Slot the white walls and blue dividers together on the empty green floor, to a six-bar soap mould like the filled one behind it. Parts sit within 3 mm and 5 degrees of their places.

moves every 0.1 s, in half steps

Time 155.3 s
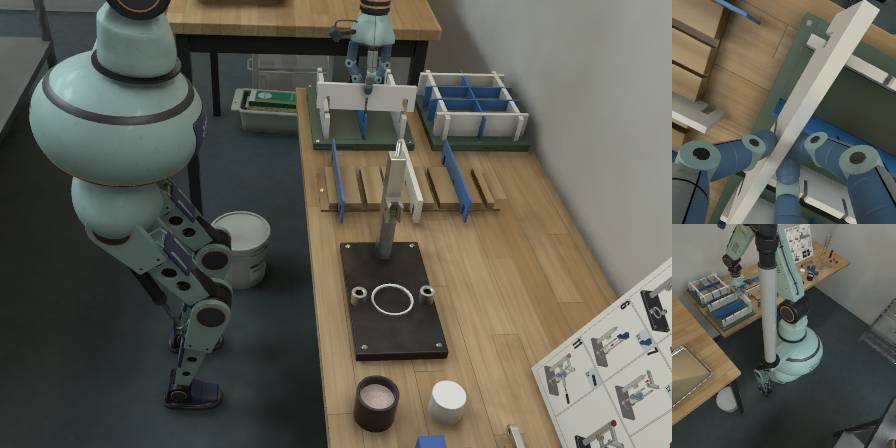C540 R523661556501599486494514599004t500486646i507506644m497506645e468533552

R500500507500492500500
hold
hold
R500504497497504500500
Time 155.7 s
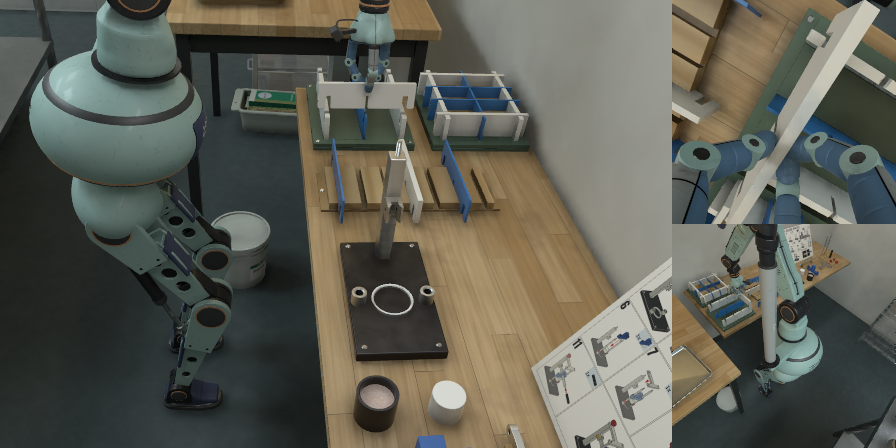C540 R523662557501599486491514599004t500486646i507506644m497506645e468533553

R502510496496508498500
R500512497
R500510500
R500512500
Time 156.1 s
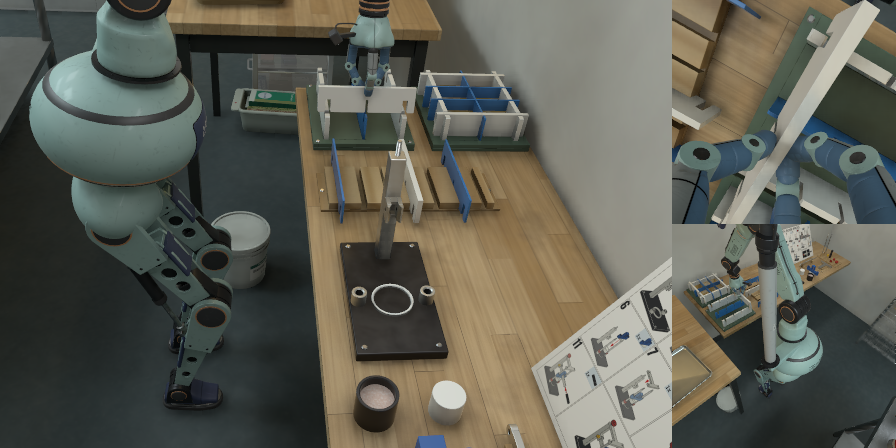C540 R523664557501599484494516599004t500486646i507506644m497506645e470534553

R500516500
R499522498
R500526500
R500526500
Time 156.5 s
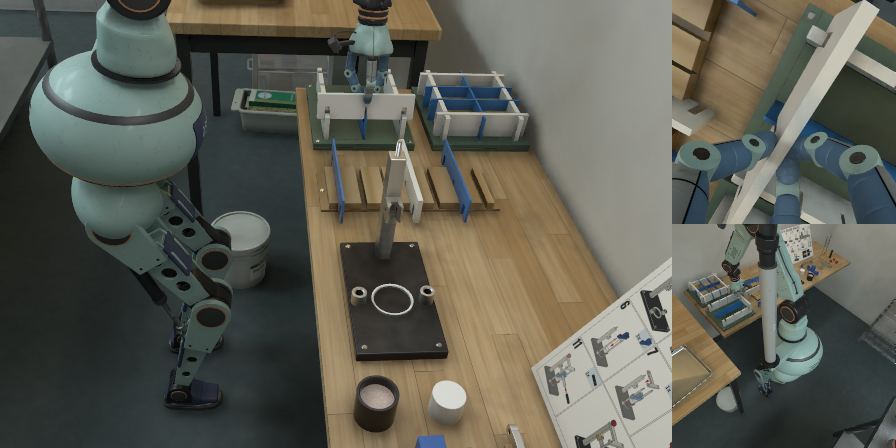C540 R523668557501599484494516599004t500486646i507506644m497506645e473537554

R500524500
R500520500
R500514500
R499510498503500500500
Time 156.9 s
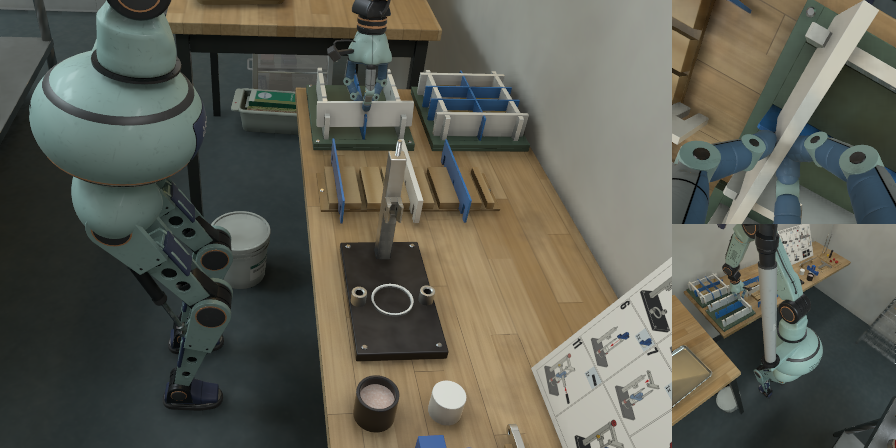C540 R523673557501599484494516599004t500486646i507506644m497506645e475539555

R502510499507500500500
R503508498506500501500
hold
hold
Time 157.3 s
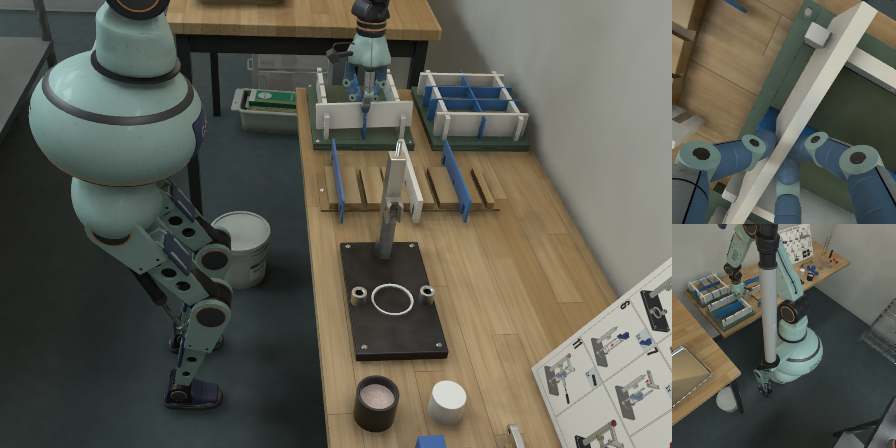C540 R523673556501599487495513599003t500486646i507506644m497506645e476539554

R503506500t500521488i479487484m522484481
R502502499t500507497i492495496m508494495
R502500499t500499500i501500500m499500500
R503498498503498500500t500497500i502501500m498501500
R518488494514496502500t500495500i504502500m496502500
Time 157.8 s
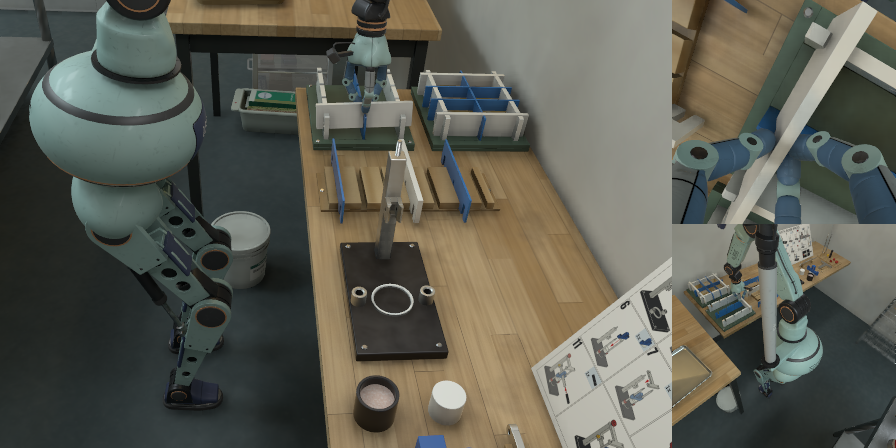C540 R523673556501599488494512599009t500484647i509507645m495508646e475539553

R537474493522496503500t500489500i510504501m485506500
R552466496518496501500t500493500i512504501m482506500
R558466501t500497500i511504501m482505500
R551480495496500501500i505502501m493501501
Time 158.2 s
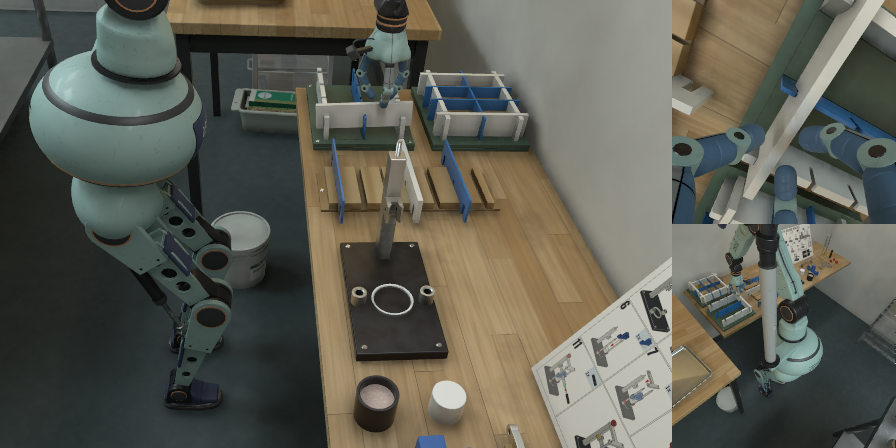C540 R533666556500600500491500600033t500475647i520512646m479513646e476539549

R541496485487500500500i501500501m500499501
R523510488
R506520495m503499500
R499524498
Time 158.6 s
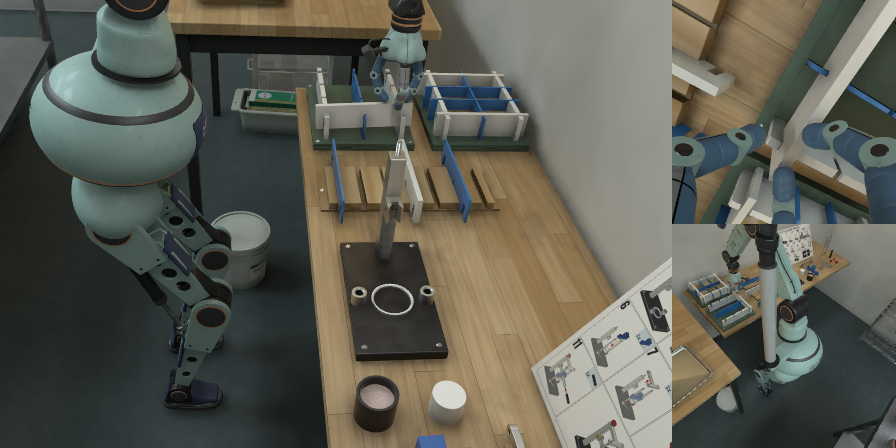C540 R539667554500600494491506599032t500476647i521512647m480512645e479542550

R496528498
R499526498m497501503
Ri500501501m494503504
Rm498501501
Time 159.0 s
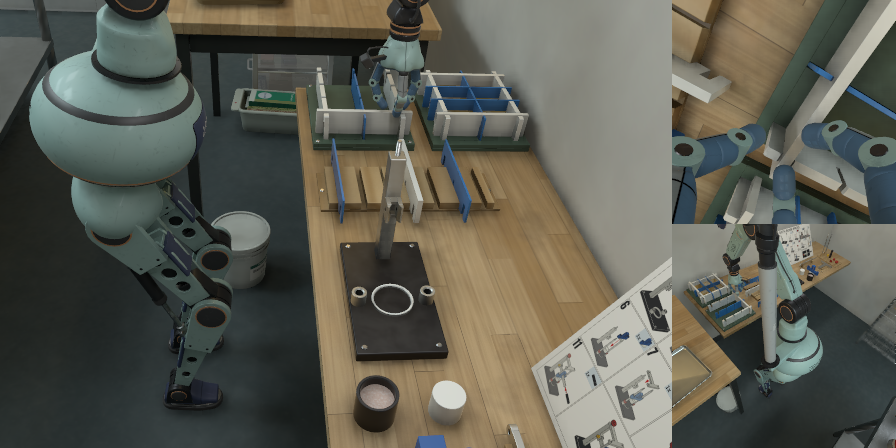C540 R538671554500600494491506599032t500476647i521512647m480512647e481544550

hold
hold
hold
R468500497
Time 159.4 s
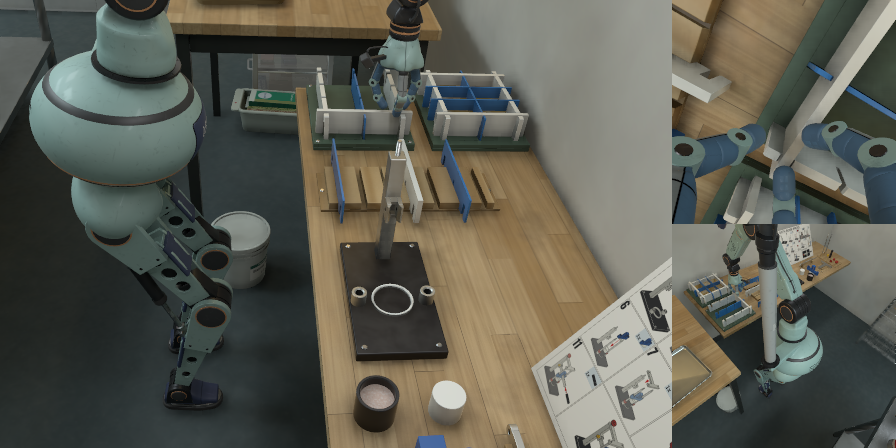C540 R538671554500600494491506599032t500476647i521512647m479512647e481544550

R432502493
R417500492
R425500493
R458506497
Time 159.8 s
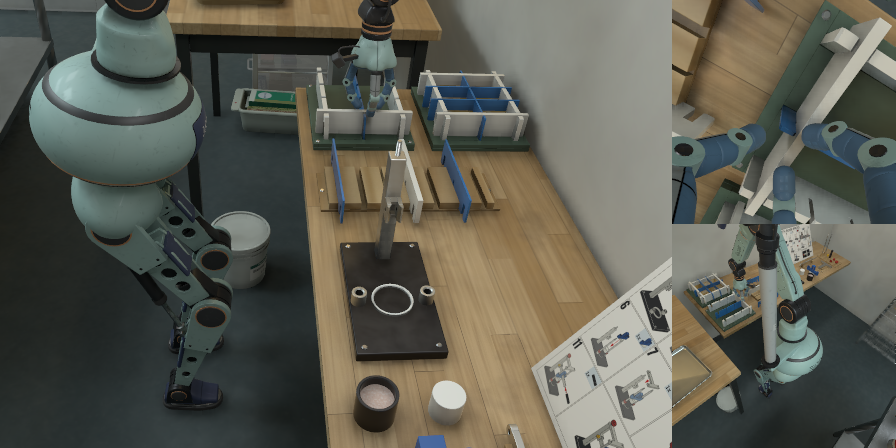C540 R523671552501600494491506599032t500476647i521512647m479512647e474537549

R492516499
R507522500
R508520501
R504516499
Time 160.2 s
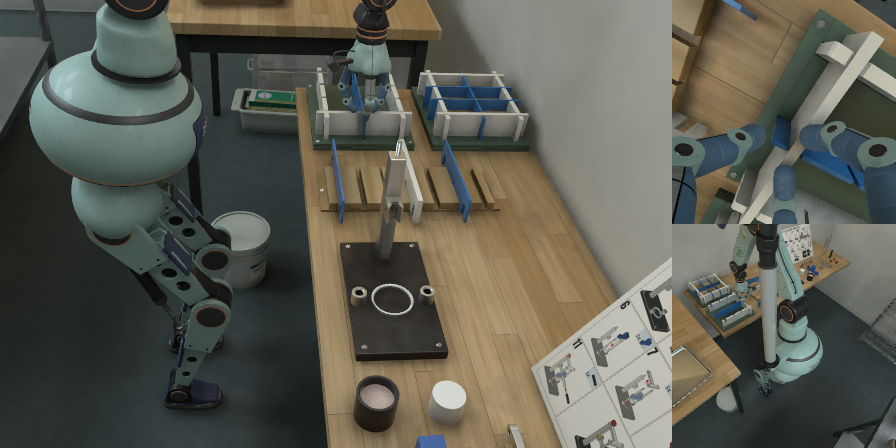C540 R522674552500600494491506599030t500476647i519510646m481511645e476538550

Ri502502501
Ri503503502m497501502
Rm496501502
R502508496498502501500i504504503m495501503
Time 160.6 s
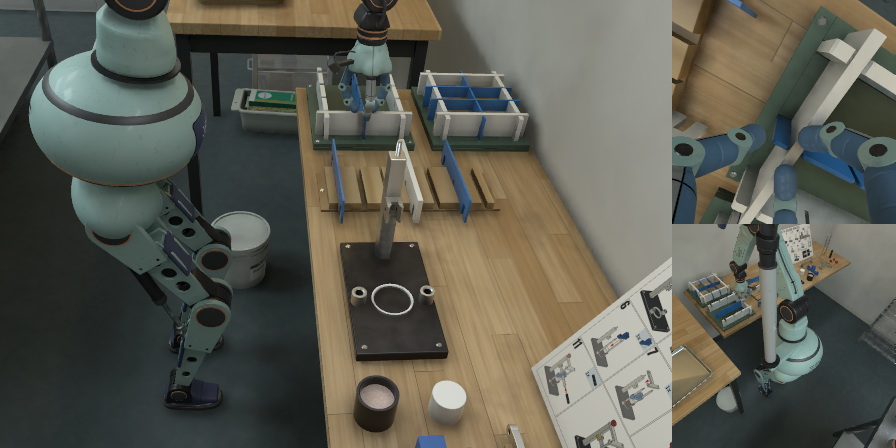C540 R522674552500600495491505599029t500476647i519510645m482512645e476539549

R510488483498516501500
R519470468500532500500i505504503m494501503
R527472452502548499500i501501501m498500501
R531488442502558499500i499499499m501500499
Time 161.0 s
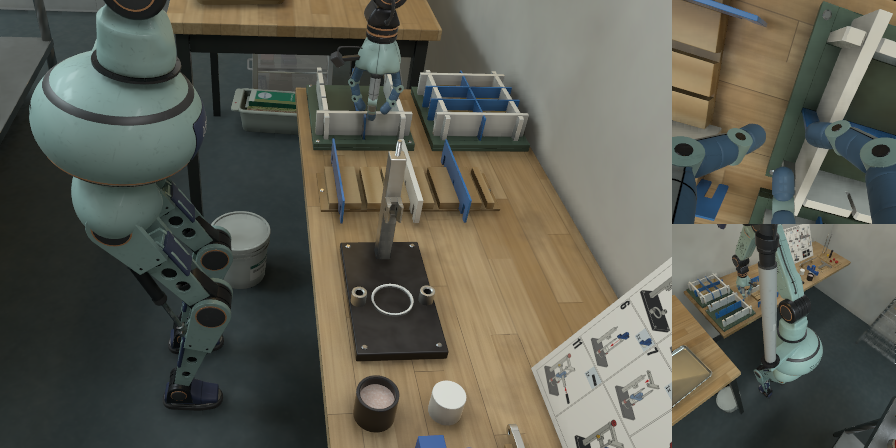C540 R527669544499600496519505598035t500476647i523514648m477513648e475538546

R533500438500562500500i498498499
R535500437502564499500
R535500437502562499500m501500500
R533500438500562497500
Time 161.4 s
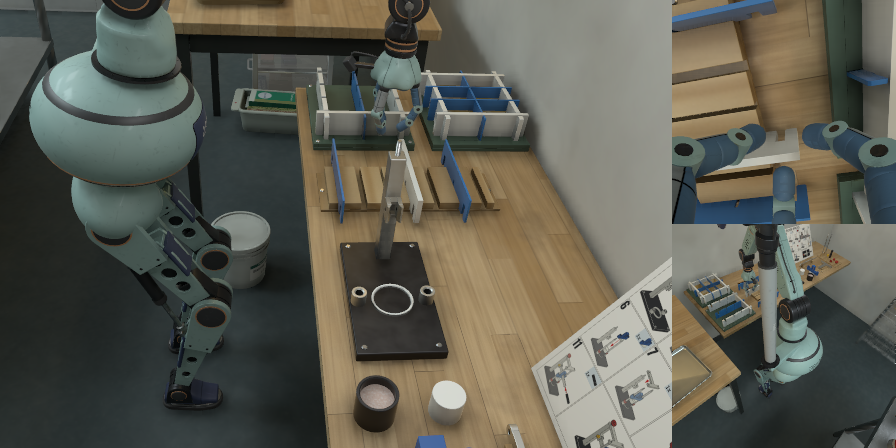C540 R534669531497600498561503579033t500476647i521512647m479512647e479541539

R533500438500564497500
R533500438500564497500
R533502438500562497500
R535504439500562497500
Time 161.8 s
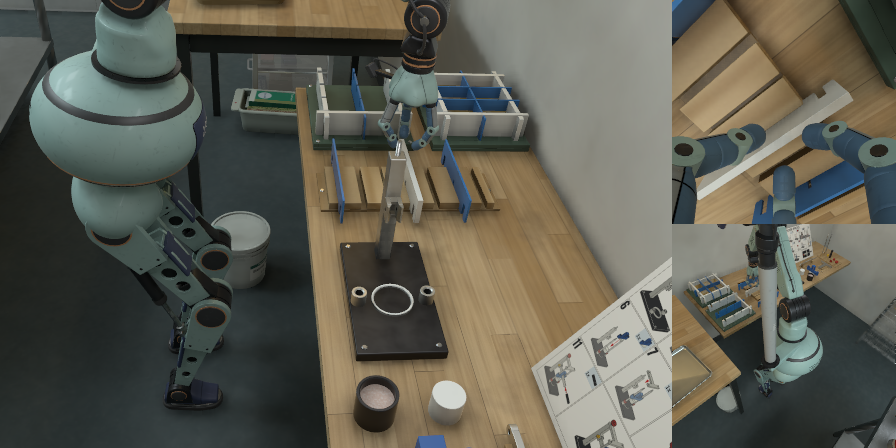C540 R542669517498600500591502541032t500476647i521512647m479512647e482545532

R529516446500562497500
R524526455500558497500
R514520475500536497500
R504506492499512498500
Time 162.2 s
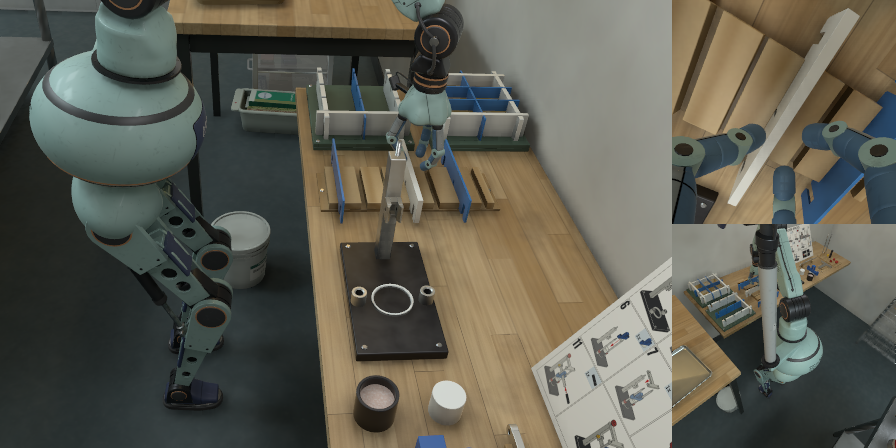C540 R546673510500600501600500509032t500476647i521512647m479512647e486551527

hold
hold
R500522503t500505500i495497500m504497500
R498540504t500507497i491495496m509495496
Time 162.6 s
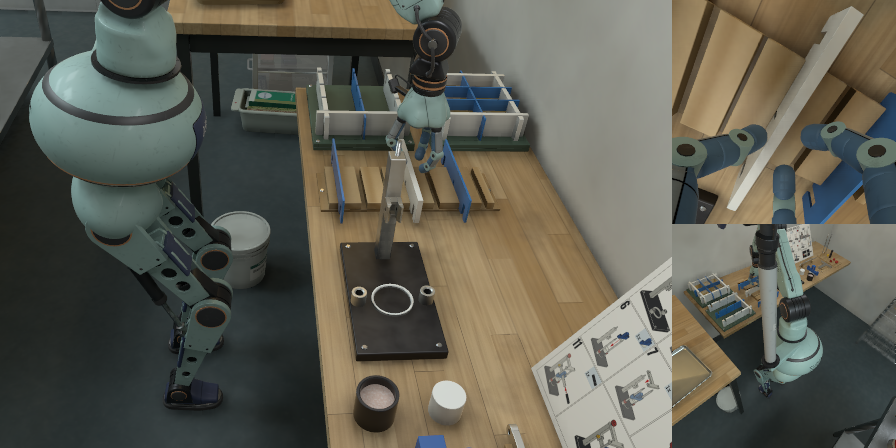C540 R546676510500600500600500509027t500478647i519511647m481511647e487551527

R498538504t500504500i496498500m504498500
R498522501t500507497i490494495m510494495
R497512500t500500501i502501501m498501501
hold
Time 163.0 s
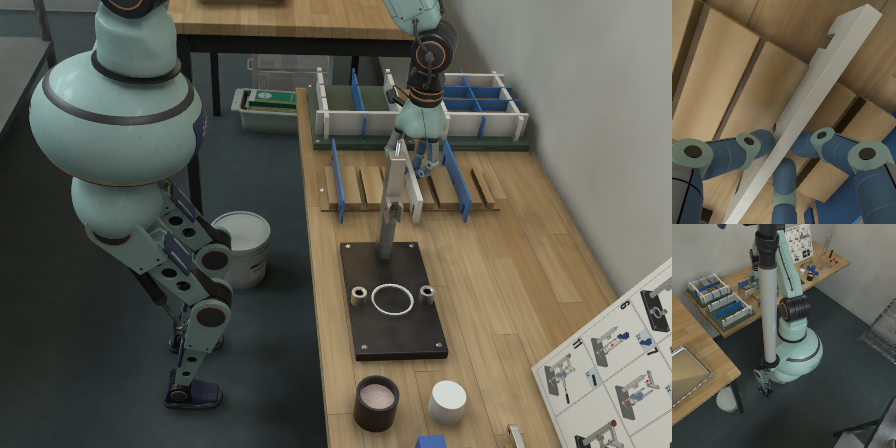C540 R545681510500600500600500509016t500483645i513508645m487508645e489554527

Rt500497502i505503503m495503503
Rm498501502
Rt500504501i497498501m503498501
Rt500505500i495497500m505497500
Rt500506500i495497500m505497500
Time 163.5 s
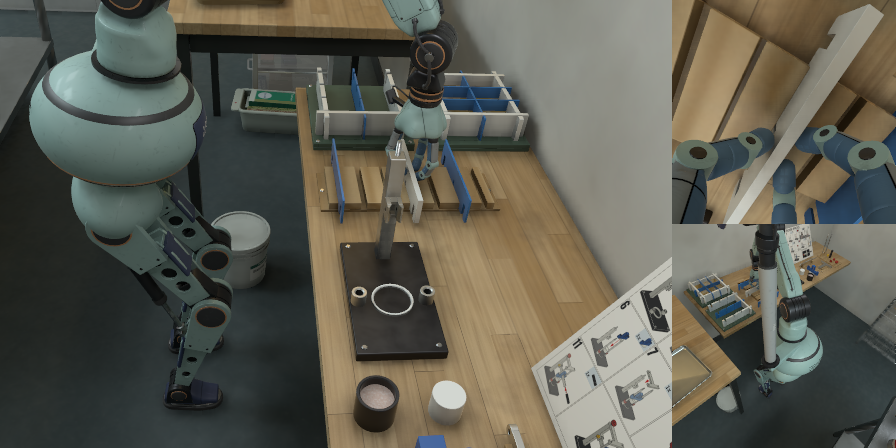C540 R545681510500600500600500509017t500484647i514508647m486509647e489554526

Rt500501499i495497499m506497499
Ri499499499m506496499
Rm506496499
Rm505496499
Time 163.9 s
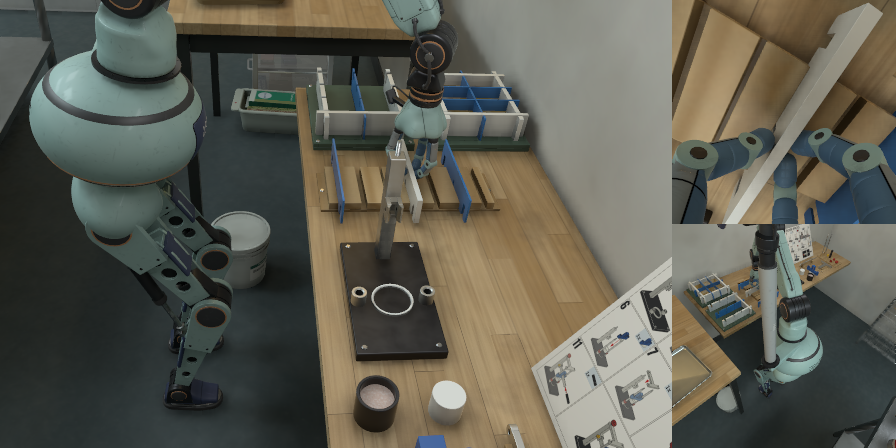C540 R545681510500600500600500509012t500483647i512507647m491507647e489554526

Rm505496499
Rt500506497i494496496m507494495
Rt500517492i481489488m519487486
Rt500526485i472483478m528482474
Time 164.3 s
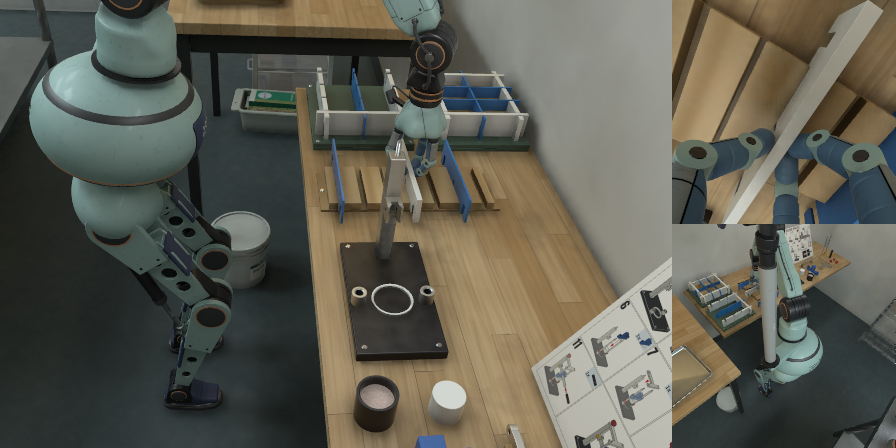C540 R545681510500600500600500509006t500484647i508505644m496505646e489554526

Rt500527483i473483477m528481473
R500492500t500527483
R500456500
R500418503500498500500m528481473
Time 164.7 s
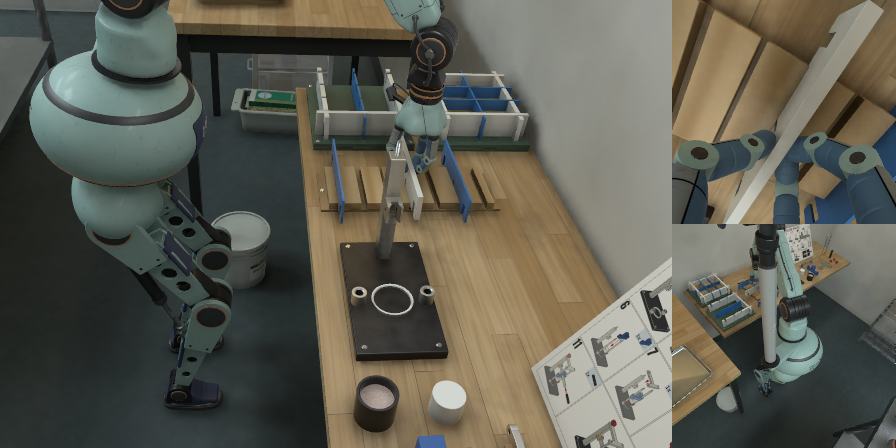C540 R545677510500600500600500509003t500485646i506505643m496505645e488552527

R492404523500490500500
R485416551500480500500
R478450584500464500500
R472486606500448500500
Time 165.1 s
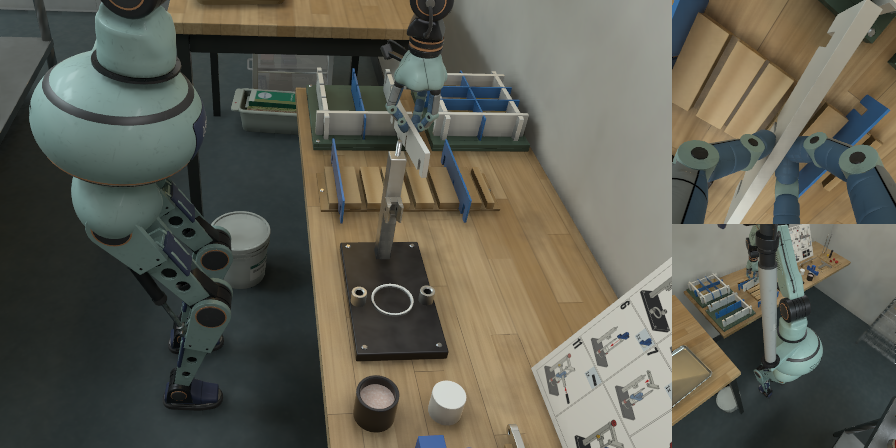C540 R542660520500600500597500524003t500485646i506505643m496505645e478541534

R467500617501442502500
R467502617501442502500
R466502618501442502500
R466502618500442500500
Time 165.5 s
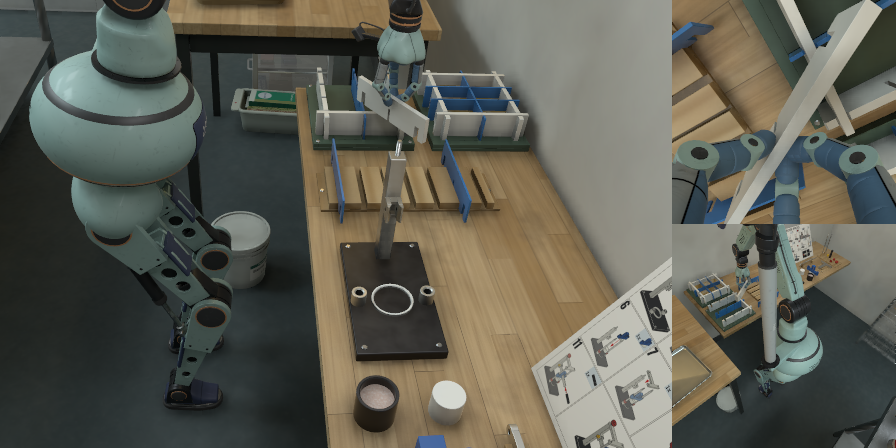C540 R535661546500600500577500563003t500485646i506505643m496505645e474537545

R466502618500442500500
R466502618501440502500
R467502617501442502500
R467502617501442502500
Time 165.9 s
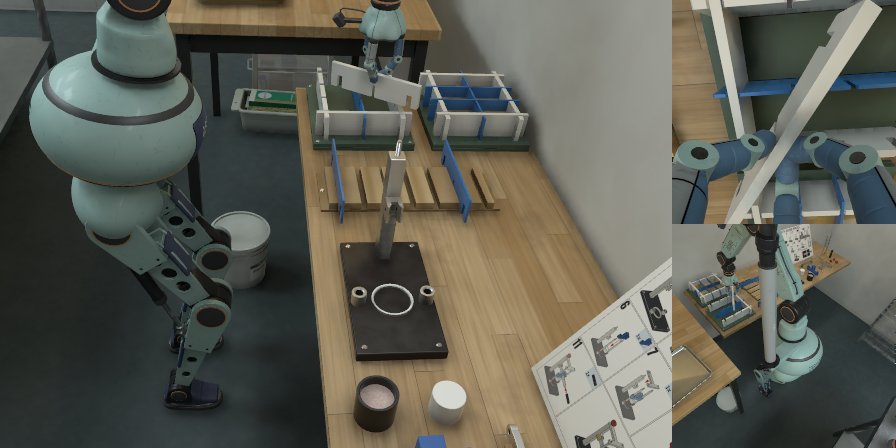C540 R528661571500600499543501590003t500485646i506505643m496505645e471535555

R467502617501442502500
R468502614501442502500
R471500602500448500500
R476500585500458500500
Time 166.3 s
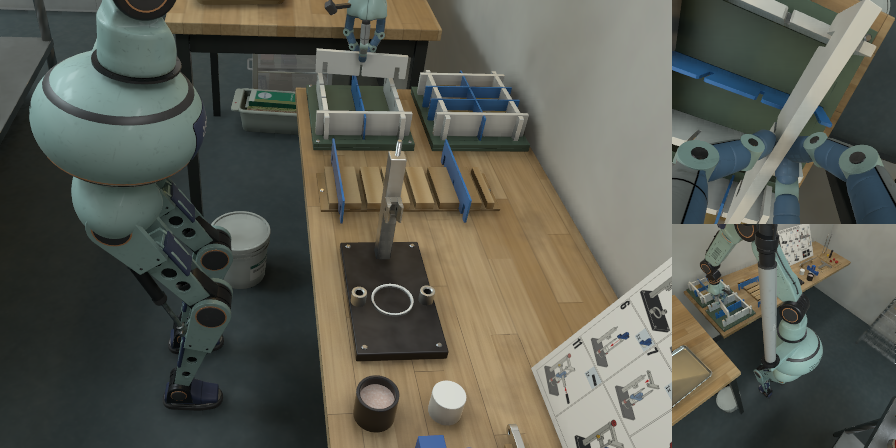C540 R521662596500600498501502600003t500485646i506505643m496505645e469537566

R486500548501478502500
R496500515503494500500
hold
hold
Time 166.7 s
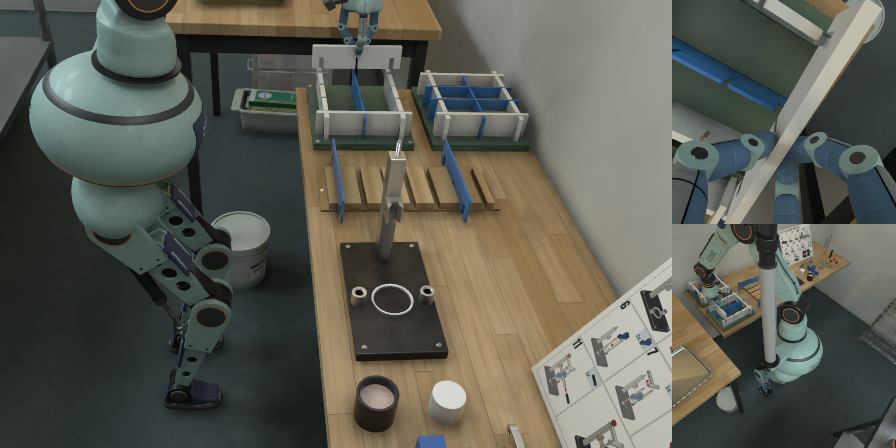C540 R519662602500600499491501600003t500485646i506505643m496505645e468537569

hold
hold
R499504498498502501500
R496508498497504500500
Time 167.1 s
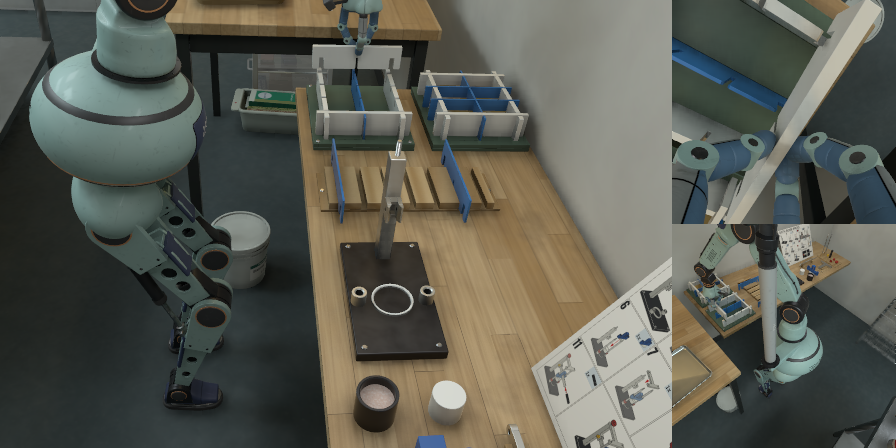C540 R519662602500600499492501600003t500485646i506505643m496505645e469537569

R497508500
R500508500
R500512500
R500518500
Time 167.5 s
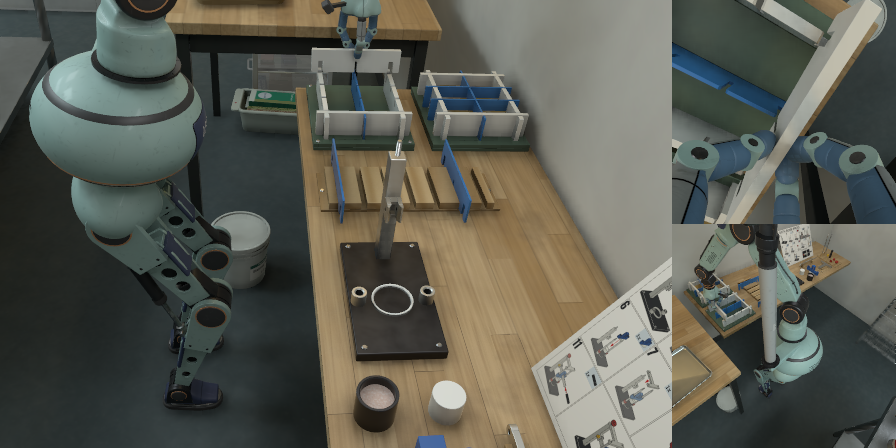C540 R518664602500600498493502600003t500485646i506505643m496505645e469538570

R500522500
R500524500
R499526498
R500532500
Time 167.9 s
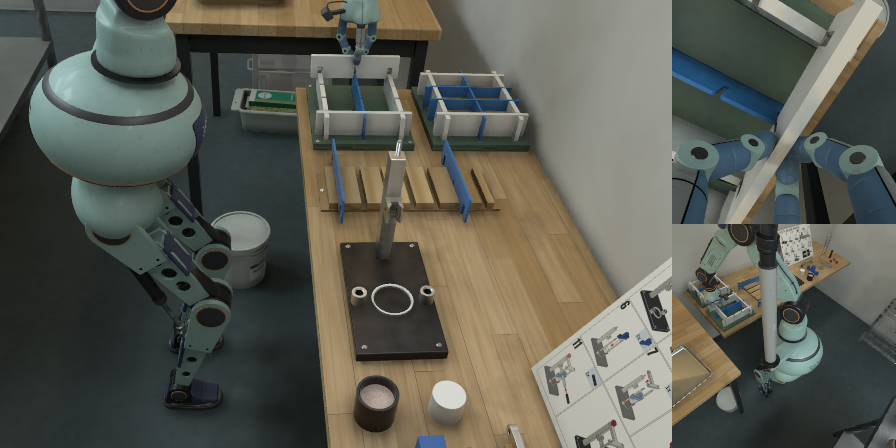C540 R518669602501600498493502600003t500486646i506505643m496505645e472541571

R500532500
R500528500
R499522498
hold
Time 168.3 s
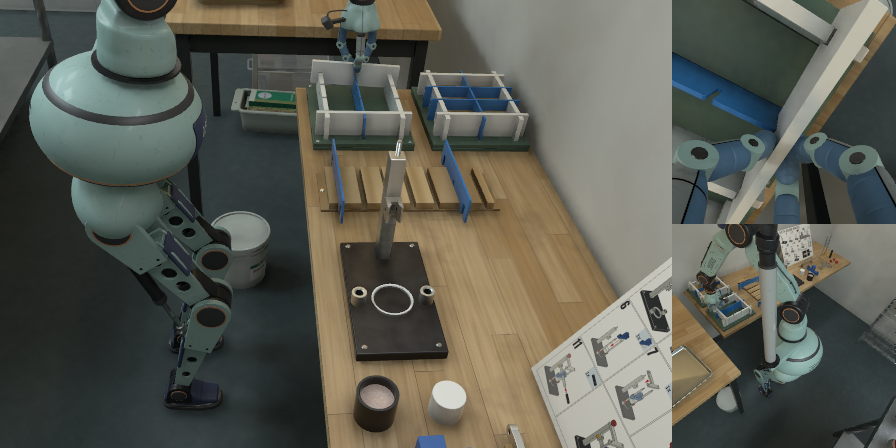C540 R519673602500600498493502600003t500486646i506505643m496505645e474543572

hold
hold
R497504500t500514493i486491490m516489488
R497502500498500501500t500499500i499500500m501500500
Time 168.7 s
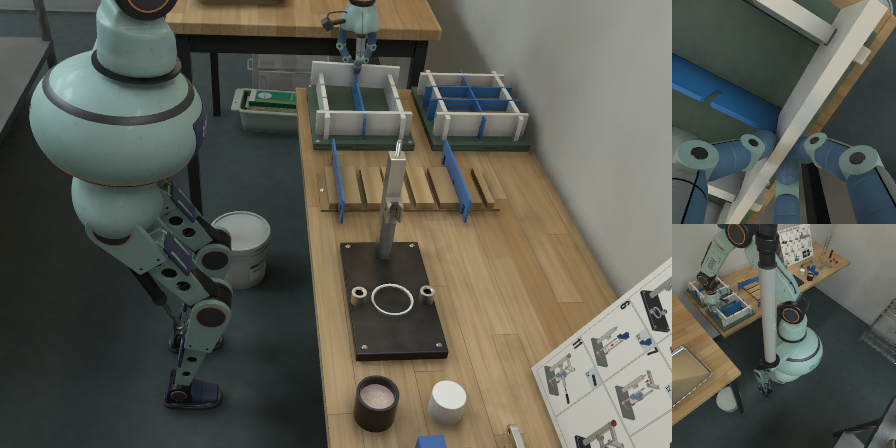C540 R519673602501600498493502600004t500485646i506505643m496505645e474543572

R500500500t500498500i502501500m498501500
R497498500t500496500i503502500m497502500
R482486496503498500500t500491500i509504501m487506500
R464472492506496501500t500490500i510504502m486506500
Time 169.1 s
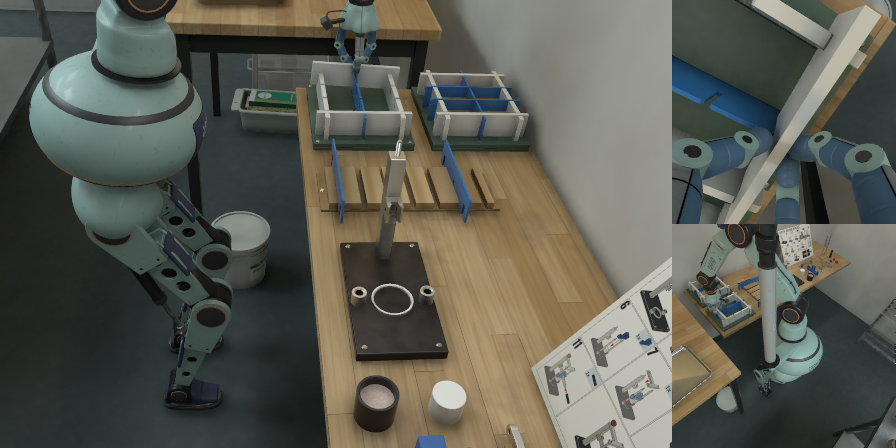C540 R517672601500600498492502600014t500480646i510508644m491509646e473542572

R446464491t500496500i509504502m488504500
R438466491i506502501
R448480484493500500500i504501501
R462496476487500500500m499500501
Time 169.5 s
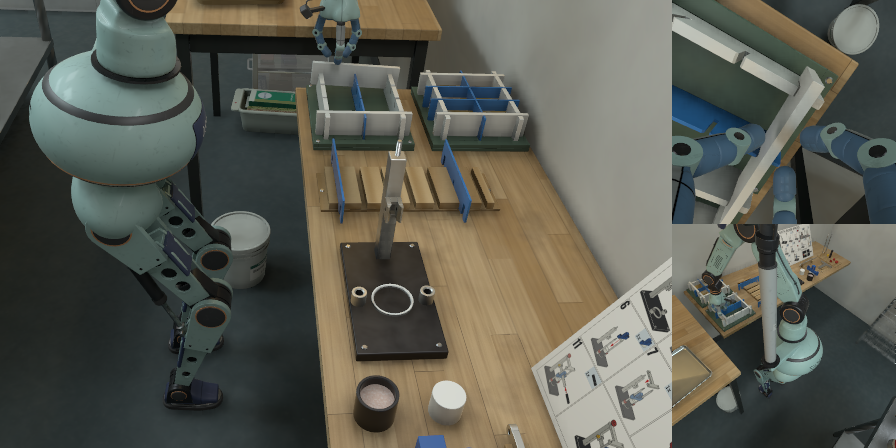C540 R506666599500600498491502600031t500475646i519511646m479513646e464534568

R480512483490500500500
R494520495
R500524500
R500524500
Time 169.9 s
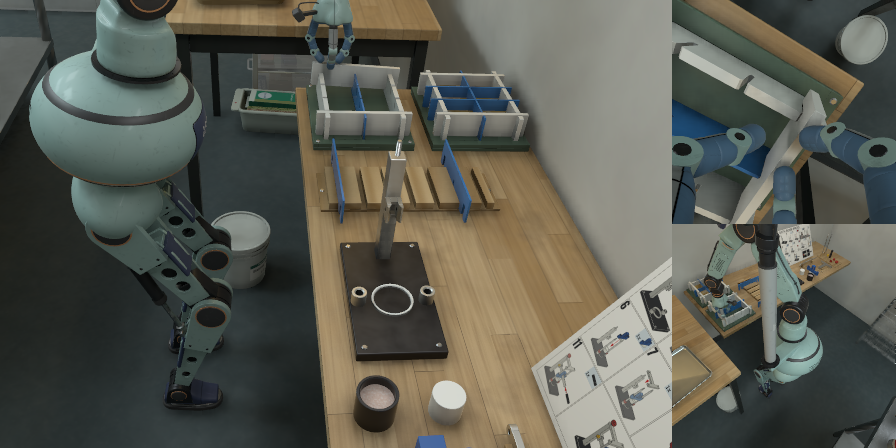C540 R503669596501600494491506599031t500476646i519511645m479512647e465535570

R500520500i503502502
R500510500i502501501
hold
hold
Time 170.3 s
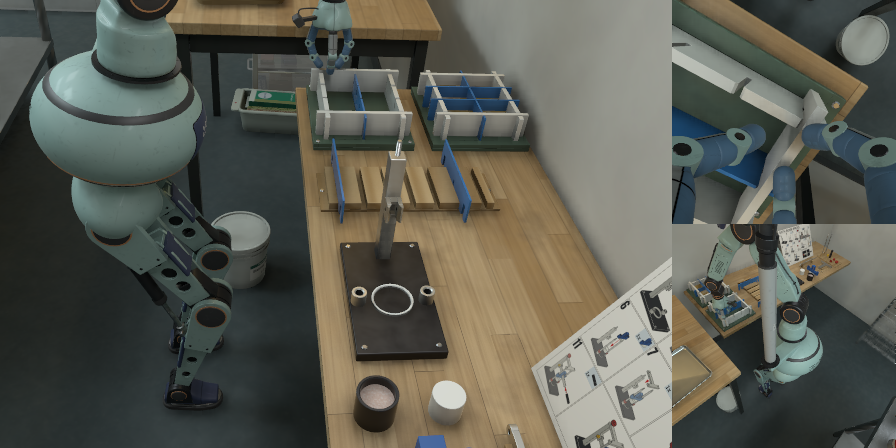C540 R503671596500600494491506599033t500476646i521512647m479512647e466536570

hold
R530500503
R559500506
R572502506
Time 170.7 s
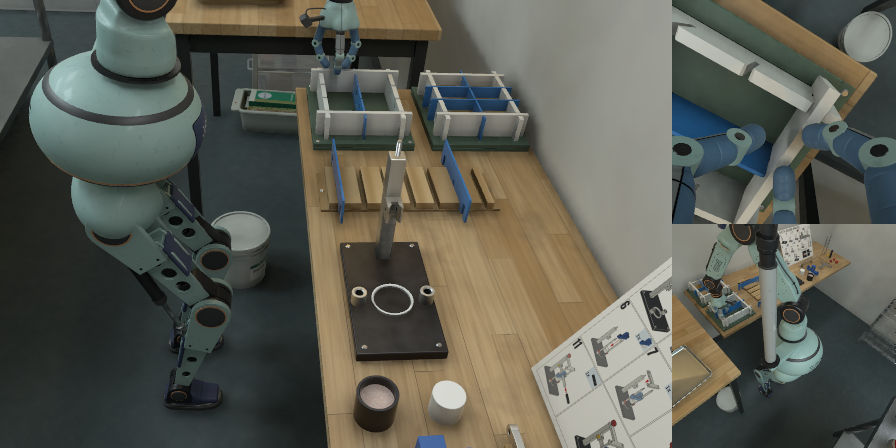C540 R509671597500600494491506599033t500476646i521512647m479512647e469538571

R566502505
R540508503
R513516500
R500518500
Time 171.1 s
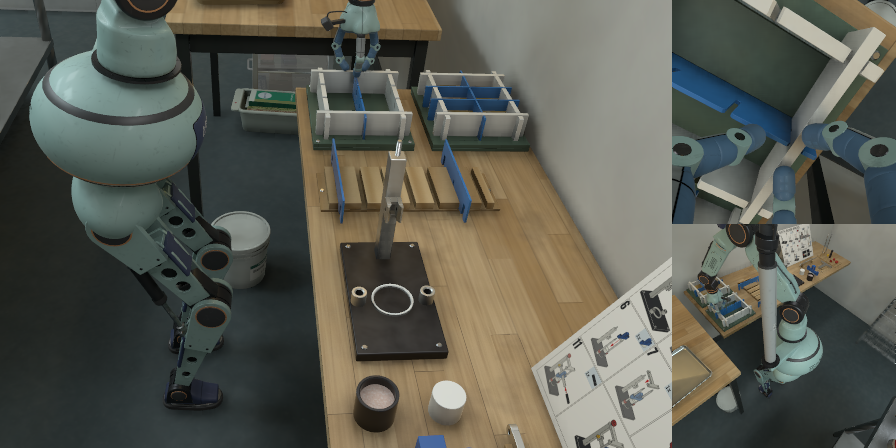C540 R518673598500600494491506599033t500476646i521512647m479512647e474543572

R500518500
hold
R499516498
hold
Ri502502502
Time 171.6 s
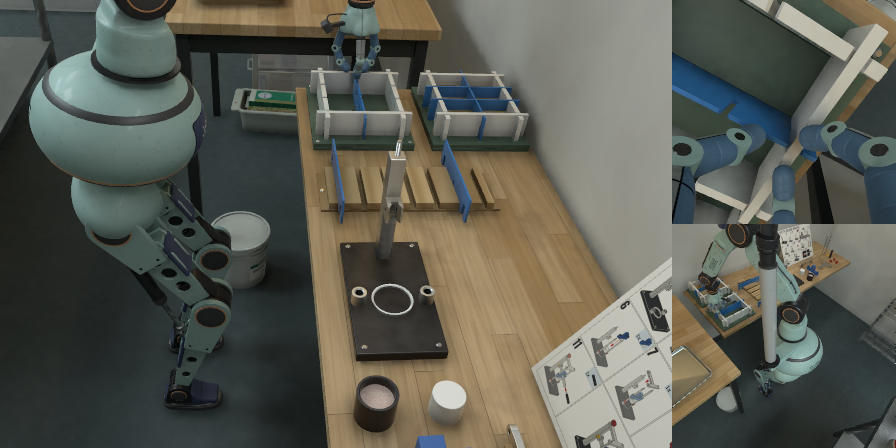C540 R519674598501600495491505599030t500476646i519510645m481511645e474543572

R498510494498502501500i502503502m498502502
R496490471498512501500i502503503
R494470445498526501500i503503503m497501503
R493472413500542500500i501500501m499500501
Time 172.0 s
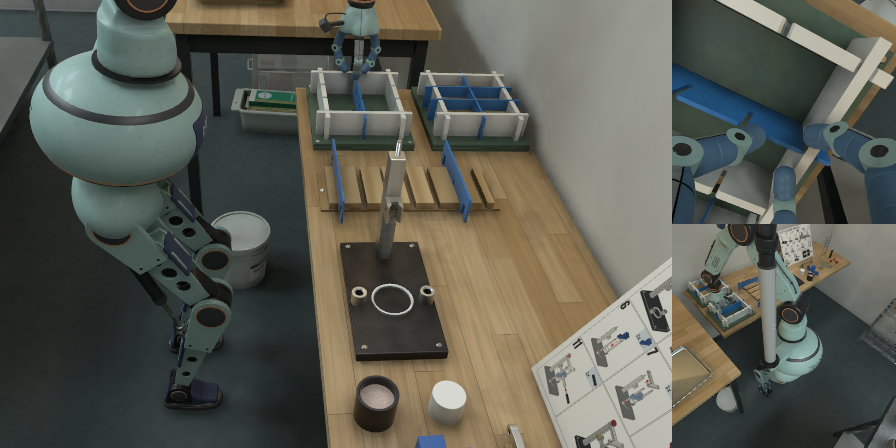C540 R518671592500600495501505600034t500476646i522513648m478513647e472540568

R489488391500552500500i499499499m501499499
R490498383500556500500
R491498384502556499500
R491498384502556499500
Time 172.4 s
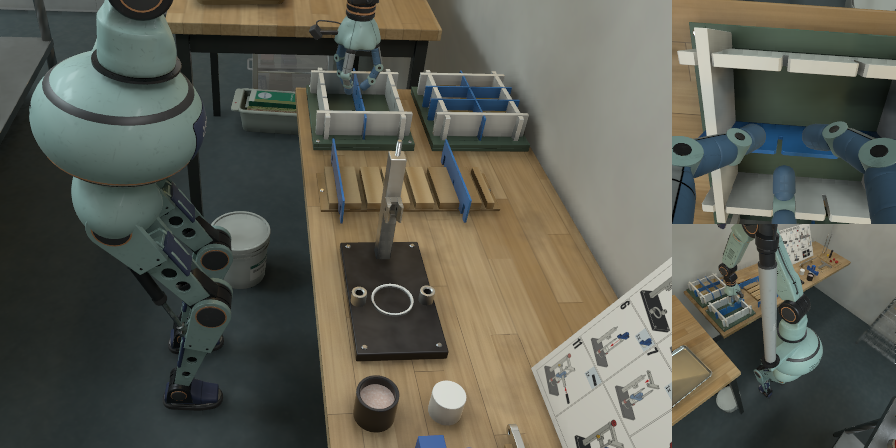C540 R516669568498600497540504591032t500476646i521512647m480512647e470535556

R490500383502556499500
R490500383500556500500
R488500384500556500500
R488500384499556498500
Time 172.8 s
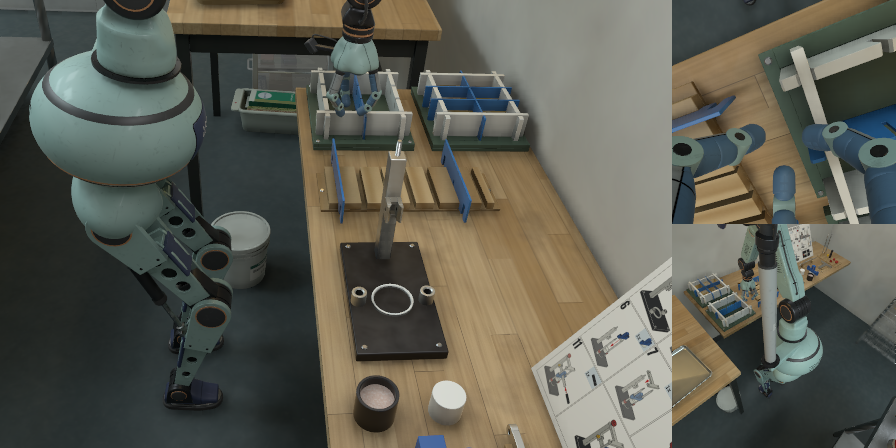C540 R514669543498600499575502567032t500476646i520512647m480512646e469533543

R490500383499558498500
R490500383499556498500
R491502387499554498500
R491516402499552498500
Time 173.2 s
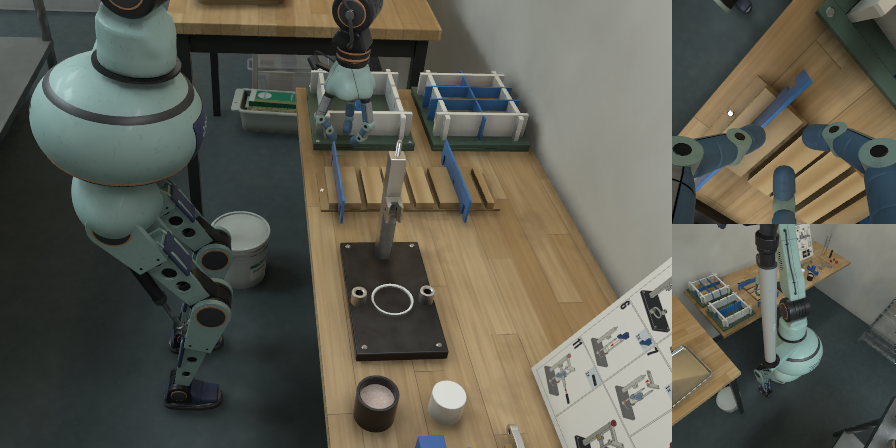C540 R511669517499600500596501529032t500476646i520512647m480512646e469533532

R494526425499544498500
R496520458499526498500
hold
hold
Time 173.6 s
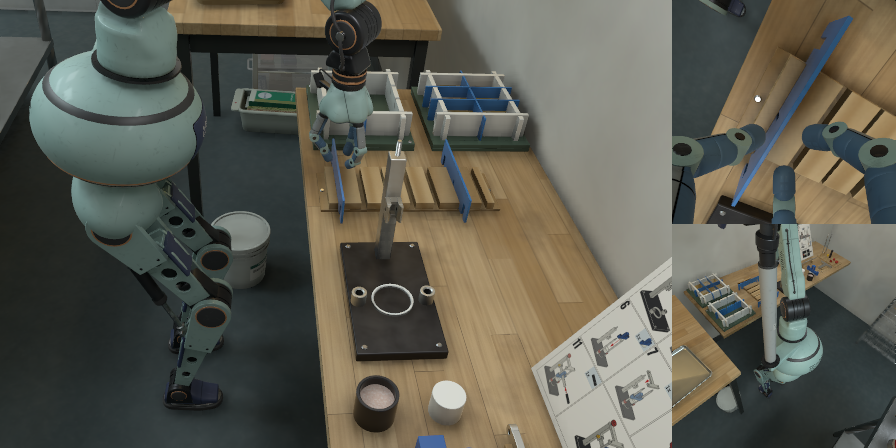C540 R510673507500600501600500508032t500476646i520512647m480512646e471536526

R501500502
hold
hold
R500522500t500504500i496497500m504498500
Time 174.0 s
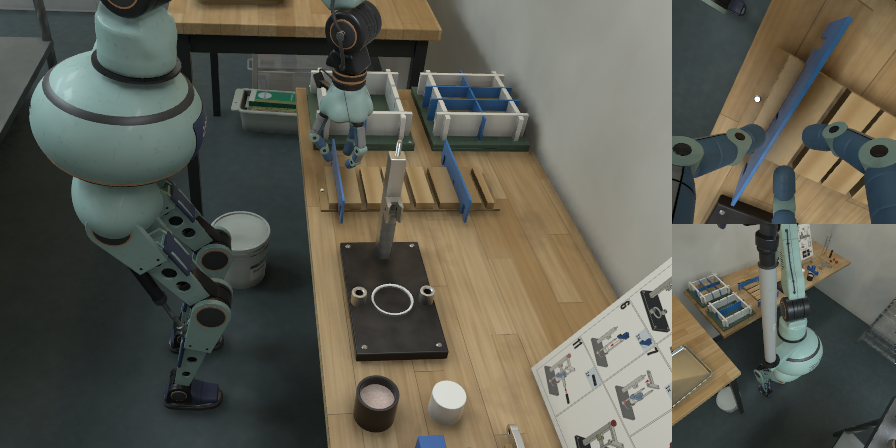C540 R511673507500600500600500509032t500476646i520512647m480512646e471536526

R499542498
R499538498t500504500i496497500m504498500
R499524498t500504501i496497500m504497500
R497510500t500504501i497498500m503498500
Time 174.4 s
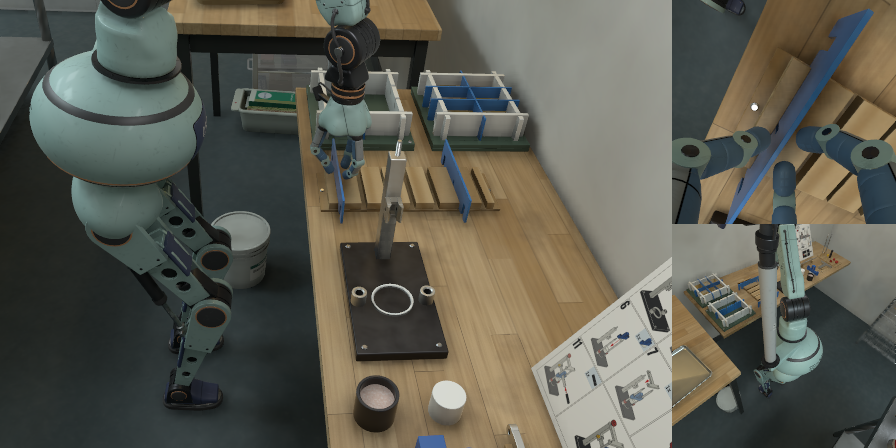C540 R510680507500600500600500509022t500481646i516509647m484510647e476540524

Rt500502499i496498498m503498498
R500500500t500509496i488493494m511493494
Rt500501500i499500500m500500501
Rt500502501i499500502m500500502
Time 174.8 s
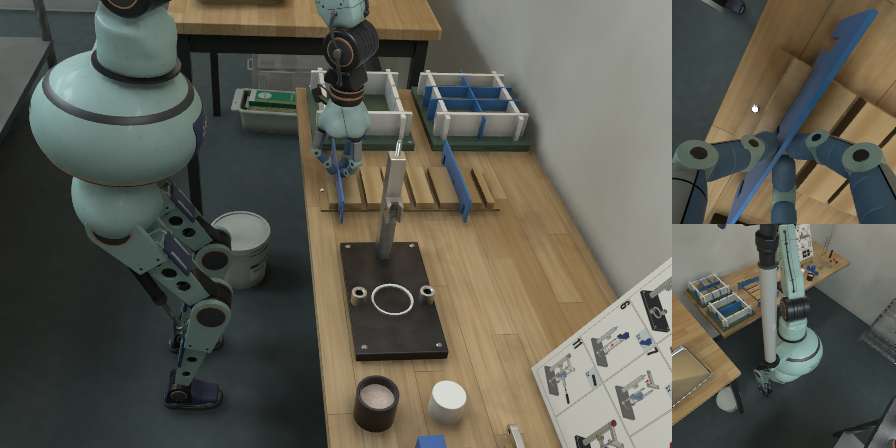C540 R510681507500600500600500509007t500487645i508505644m491505644e476541524

Rt500496502i505503503m499500503
Rm503498501
Rm504498500
Rt500499500m505497500
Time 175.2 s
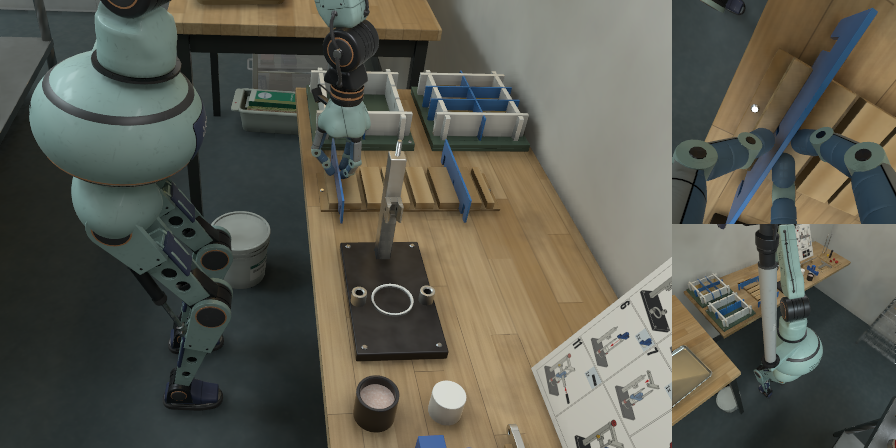C540 R510681507500600500600500509013t500483647i513508647m491505647e476541524

Rm505497500
Rm505497500
Rt500511495i487492493m512493492
Rt500521489i475485483m522487481
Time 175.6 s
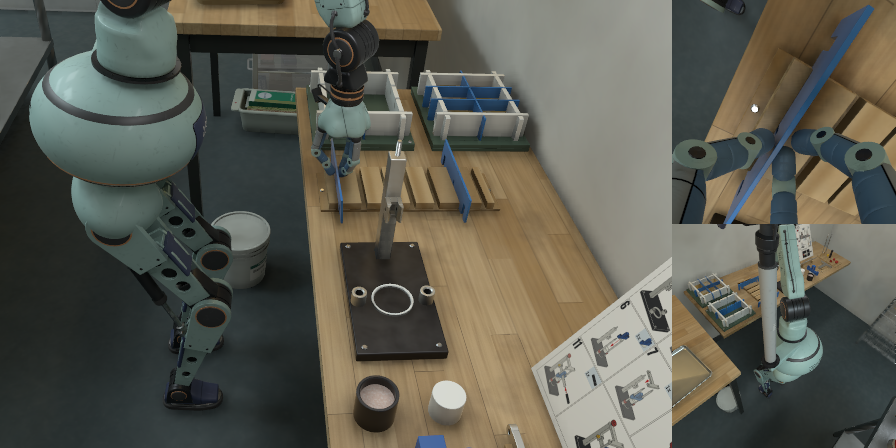C540 R510681507500600500600500509005t500485646i511506646m497502646e476541524

Rt500527484i469482474m528484472
R500492500i472485476m527484473
R500456500
R500420503500498500500
